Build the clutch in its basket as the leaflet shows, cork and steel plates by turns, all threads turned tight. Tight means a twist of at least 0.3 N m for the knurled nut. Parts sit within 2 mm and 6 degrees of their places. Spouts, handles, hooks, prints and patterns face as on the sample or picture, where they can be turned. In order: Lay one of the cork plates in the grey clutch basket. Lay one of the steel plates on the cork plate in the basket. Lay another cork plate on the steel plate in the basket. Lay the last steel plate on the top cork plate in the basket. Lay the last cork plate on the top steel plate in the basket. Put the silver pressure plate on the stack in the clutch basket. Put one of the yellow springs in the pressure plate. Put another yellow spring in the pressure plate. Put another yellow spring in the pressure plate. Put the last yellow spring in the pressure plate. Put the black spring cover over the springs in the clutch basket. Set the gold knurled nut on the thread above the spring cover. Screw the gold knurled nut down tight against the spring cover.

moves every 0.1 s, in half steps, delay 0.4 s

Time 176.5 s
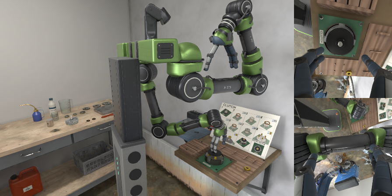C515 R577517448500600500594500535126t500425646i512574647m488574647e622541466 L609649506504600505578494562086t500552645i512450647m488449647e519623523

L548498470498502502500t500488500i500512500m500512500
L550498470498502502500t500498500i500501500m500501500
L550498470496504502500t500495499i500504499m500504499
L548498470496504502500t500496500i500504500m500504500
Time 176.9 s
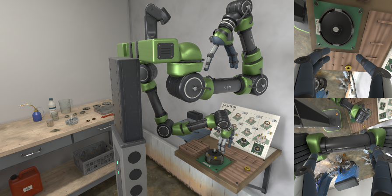C515 R577517448500600500594500535126t500425646i512574647m488574647e622541466 L616649501502600504580496560060t500539645i512462647m488462647e525621521

L548498470t500495500m500505500
L548500470498502502500t500496500i500504500m500505500
L548502470498502502500t500496499m500503499
L546506471496504502500t500499500m500502500
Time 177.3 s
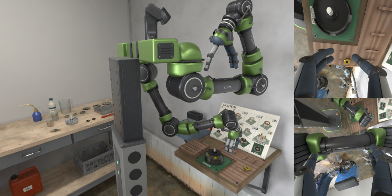C515 R577517448500600500594500535126t500425646i512574647m488574647e622541466 L625649496501600503580498559044t500531645i512470647m488469647e533617517

L544514471496504502500t500497499i500503499m500503499
L539524477t500501500i500500501m500499500
L530532482i500500501m500500501
L522538487t500501501m500499501
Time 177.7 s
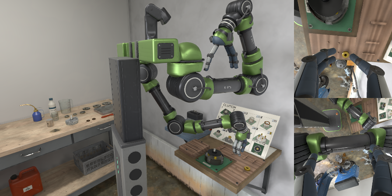C515 R577517448500600500594500535126t500425646i512574647m488574647e622541466 L634650490499600501581500558032t500525645i512475646m488476646e543611513

L513540492498502500500
L507544495
L502546498i500500499
L500544500500500500500
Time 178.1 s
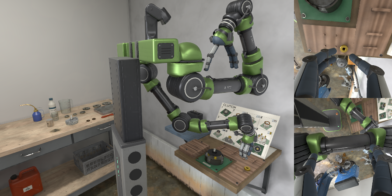C515 R577517448500600500594500535126t500425646i512574647m488574647e622541466 L640653487498600500582502557032t500525645i512476647m488476646e547607511

L498540500
L498530502
hold
hold
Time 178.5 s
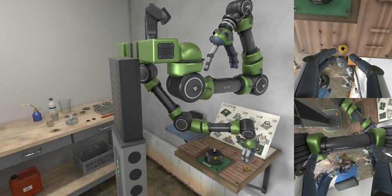C515 R577517448500600500594500535126t500425646i512574647m488574647e622541466 L642661485498600499583502556032t500525646i512476647m488476647e549606510

hold
hold
hold
hold
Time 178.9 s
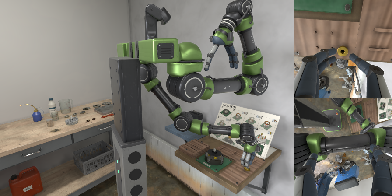C515 R577517448500600500594500535126t500425646i512574647m488574647e622541466 L642666485498600499583502556032t500525646i512476646m488476647e549606510

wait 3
L496508500
L496516500
L496524500
L496526500
L498526500
L498522502
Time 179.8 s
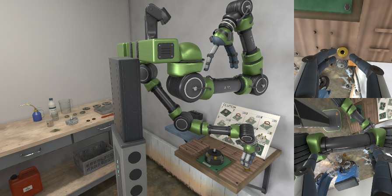C515 R577517448500600500594500535126t500425646i512574647m488574647e622541466 L642667485498600499583502556032t500525646i512476646m488476647e549606510

L498514502
hold
hold
Lt500496500i500503500m500505500
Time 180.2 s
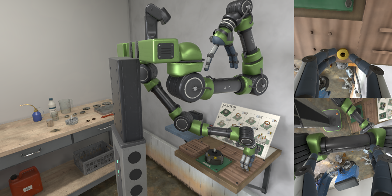C515 R577517448500600500594500535126t500425646i512574647m488574647e622541466 L642672485498600499583502556032t500525646i512476646m488476647e550605510

L496502502498500500500t500495500i500504500
Li500504500m500506500
Lt500499500i500501500m500506500
Lt500497499i500502500m500503499
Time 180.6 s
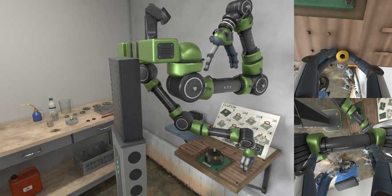C515 R577517448500600500594500535126t500425646i512574647m488574647e622541466 L642673485498600499583502556031t500524645i512476646m488477647e550605510

Lt500490496i500506498m500506497
Lt500484494i500511497m500510496
Lt500484494i500512496m500512496
Lm500512496
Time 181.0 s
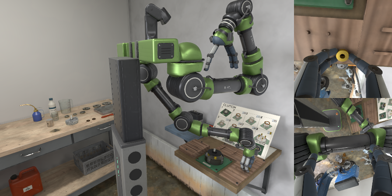C515 R577517448500600500594500535126t500425646i512574647m488574647e622541466 L643673485499600499583502556026t500522646i512478646m488481647e550605510

hold
hold
L496486502
L496468502
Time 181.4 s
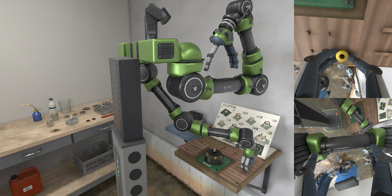C515 R577517448500600500594500535126t500425646i512574647m488574647e622541466 L642673485498600498583502556023t500520644i512479646m488481646e550605510

L489436505
L480410512500498500500
L461394525500490500500
L441394539500480500500
L422416549500468500500
L411444556500458500500
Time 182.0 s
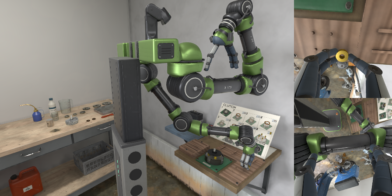C515 R577517448500600500594500535126t500425646i512574647m488574647e622541466 L641665485498600498583502556023t500520644i512479646m488481646e548607511

L406472559502452502500
L406488561502450502500
L406498561502450502500
L406502561500450500500
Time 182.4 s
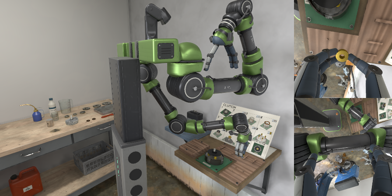C515 R577517448500600500594500535126t500425646i512574647m488574647e622541466 L630651492499600498573502568022t500520644i512479646m488481646e540613515

L408504559500450500500
L413504556500452500500
L428502546502460502500
L446502534502470502500
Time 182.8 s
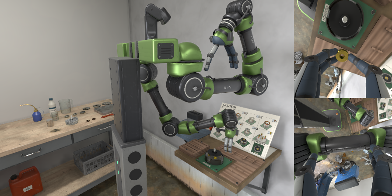C515 R577517448500600500594500535126t500425646i512574647m488574647e622541465 L615649502499600498552502586022t500520644i512479646m488481646e530619519

L469500520502482502500
hold
hold
hold
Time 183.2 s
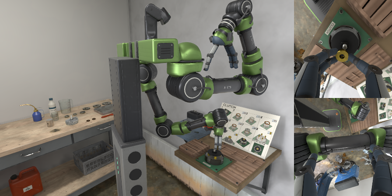C515 R576517448500600500594500535126t500425646i512574647m488574647e622541465 L603650510500600498530502595022t500520644i512479646m488481646e521623523

hold
hold
hold
hold
Lt500487496i500512496
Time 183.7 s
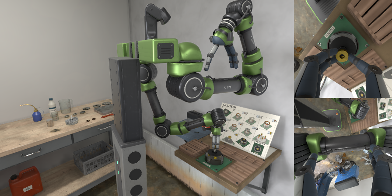C515 R577517448500600500594500535126t500425646i512574647m488574647e622541466 L601650511499600498526502597022t500520644i512479646m488481646e521623524

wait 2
L500504500496500500500
L500508502494500501500
L500512502494500501500
L500512502496500502500
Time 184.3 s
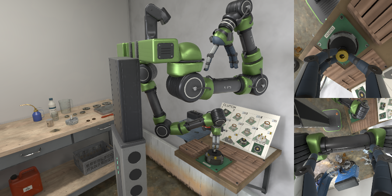C515 R577517448500600500594500535126t500425646i512574647m488574647e622541466 L601650511499600498526502596023t500520645i512479646m488481646e521623524

L498512500
L498510500
hold
hold
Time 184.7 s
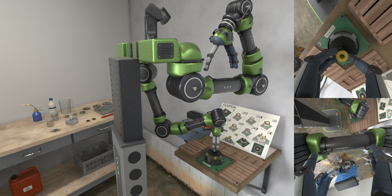C515 R577517448500600500594500535126t500425646i512574647m488574647e622541466 L602652511499600495526505596023t500520645i512479646m488481646e521623524

hold
L498504502
L498510502
L498510500500510500500
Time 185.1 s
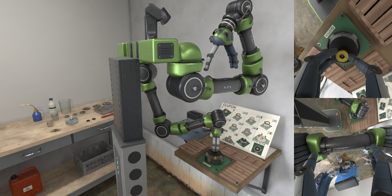C515 R577517448500600500594500535126t500425646i512574647m488574647e622541466 L602653511498600495526505596023t500520645i512479646m488481646e520623525

L498506500500522500500
L498502500500534500500
L498502500500542500500
L498502500500548500500
L498502500500550500500
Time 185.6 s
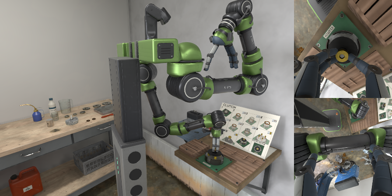C515 R577517448500600500594500535126t500425646i512574647m488574647e622541466 L602654511498600495530505595022t500520645i512479646m488481646e520623525

L498502498500550500500
L498502498500548500500
L498502498498548500500
L498502500498550500500
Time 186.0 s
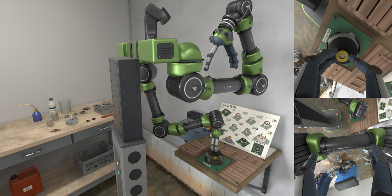C515 R577517448500600500594500535126t500425646i512574647m488574647e622541466 L602654511497600496550505586022t500520645i512479646m488481646e517624526

L498502498498550500500
L498502498500550500500
L498502498500550498500
L496502498500550498500
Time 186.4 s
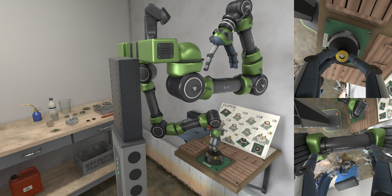C515 R577517448500600500594500535126t500425646i512574647m488574647e622541466 L602655511496600496574506567022t500520645i512479646m488481646e514625527

L496502498500548500500
L498502498500548500500
L498502498500548500500
L496502498498548500500
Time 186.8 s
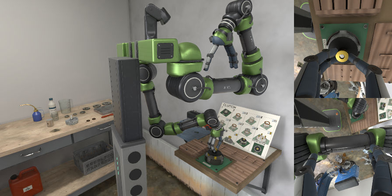C515 R577517448500600500594500535126t500425646i512574647m488574647e622541466 L602655511495600498590505544022t500520645i512479646m488481646e511626529

L496502498498544500500
L496502498498536500500t500490497i500510497m500509497
L498502500500522500500t500497499i500503499m500503499
Lt500501500i500499500m500499500
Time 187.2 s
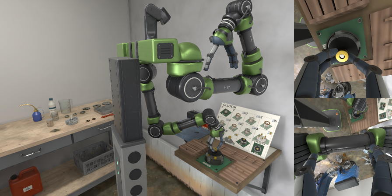C515 R577517448500600500594500535126t500425646i512574647m488574647e622541466 L602655511495600499598505518022t500520645i512479646m488481646e509626530

Lt500502500i500498500m500498500
L498502500500502500500t500503500i500497500m500497500
Lt500504500i500496500m500496500
Lt500506500i500494500m500493500
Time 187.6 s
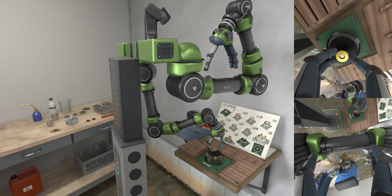C515 R577517448500600500594500535126t500425646i512574647m488574647e622541466 L602655511495600500600505503024t500521645i512479646m488480646e508626530

Li500497500
Li500498500
hold
hold
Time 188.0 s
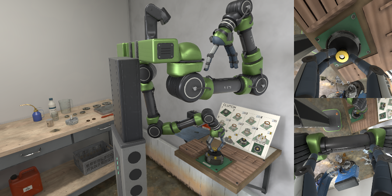C515 R577517448500600500594500535126t500425646i512574647m488574647e622541465 L602655511495600500600505502034t500526645i512474646m488476647e508626530

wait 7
L482500500500500486500
L470502498501500472500
L465502488501498472500
L471500474500496482500
L470500466499494494500t500498500
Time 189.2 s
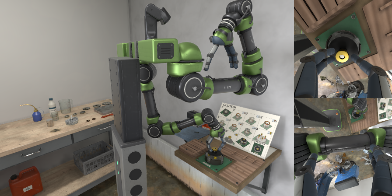C515 R577517448500600500594500535126t500425646i512574647m488574647e622541466 L602655510496600500600504502039t500529645i512472646m488472647e507626531

L462500467500494498500t500495500
L446500479500492500500t500494500
L434500498500492500500t500493499
L441500535500490502500t500493499
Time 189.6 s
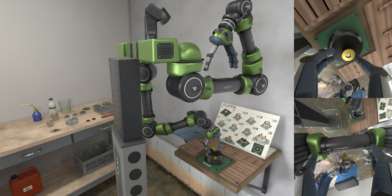C515 R576517448500600500594500535126t500425646i512574647m488574647e622541466 L598655507509600500600491504045t500534646i512472646m488472647e497627533

L464498564500490502500
L506500565500490500500t500501500
L541500547500492500500
L556500517500492500500
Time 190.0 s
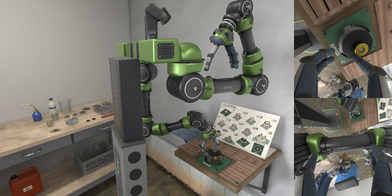C515 R577517447500600500594500535126t500425646i512574647m488574647e622541465 L590655505509600501599491507039t500529645i512472646m488472647e492627535

L555498495500492500500t500502500
L541498475500492500500
L529498459500494500500t500504501
L514498449500494500500t500502501
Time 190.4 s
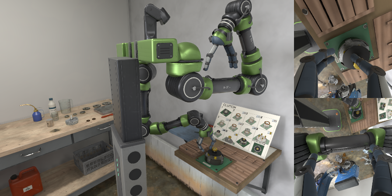C515 R576517448500600500594500535126t500425646i512574647m488574647e622541466 L591656515508600501599492512038t500527645i512472646m488472647e488627536

L500498448
L486498452500494498500t500496499
L469500458500494500500t500494499
L447500469500492500500t500494499
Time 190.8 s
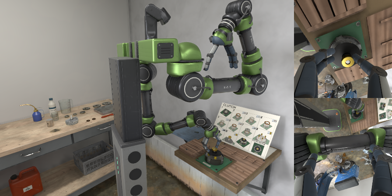C515 R577517448500600500594500535126t500425646i512574647m488574647e622541466 L598656511508600501598492518044t500534646i512472646m488472647e498627533

L433500488500492500500t500493499
L435500524500492500500t500493499
L455500557500490500500t500496499
L496500566500490500500t500501500
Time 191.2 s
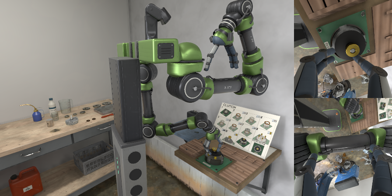C515 R577517447500600500594500535126t500425646i512574647m488574647e622541465 L596655504508600502597491521044t500533646i512472646m488472647e499627532

L532500552500490500500
L551500524500492500500
L554500502500492500500t500502500
L545498481500494500500
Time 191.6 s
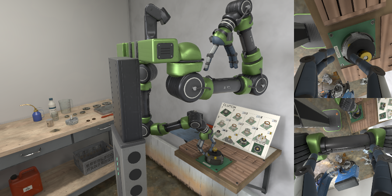C515 R576517448500600500594500535126t500425646i512574647m488574647e622541465 L587655509509600502596491525037t500526645i512472646m488472647e491627536

L534498466500494500500t500504501
L522498452500496500500
L508498449500494500500
L492498449500494500500
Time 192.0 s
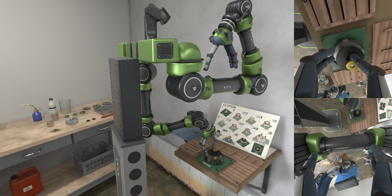C515 R577517448500600500594500535126t500425646i512574647m488574647e622541466 L596656514508600503595492531040t500529645i512472646m488472647e496627533

L475498453500494500500t500495499
L454500462500494500500t500493499
L436500478500492500500t500493499
L432500514500492500500t500493499
